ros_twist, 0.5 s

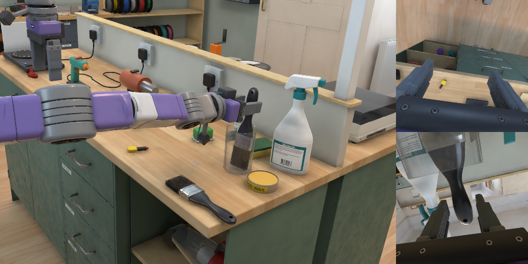R 837 -248 185, 99 8 -13, -8 100 3, 46. L 427 48 253, 0 0 -100, 0 100 0, 94. Camera 70 -953 539, 60 70 -39, 78 -63 6

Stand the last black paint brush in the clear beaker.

right_twist: {linear: {x: -0.127, y: -0.031, z: 0.007}, angular: {x: 0.18, y: 0.17, z: -0.19}}
right_gripper: {position: 0.046}
left_twist: {linear: {x: 0.001, y: 0.000, z: 0.000}, angular: {x: 0.00, y: 0.00, z: 0.00}}
left_gripper: {position: 0.094}
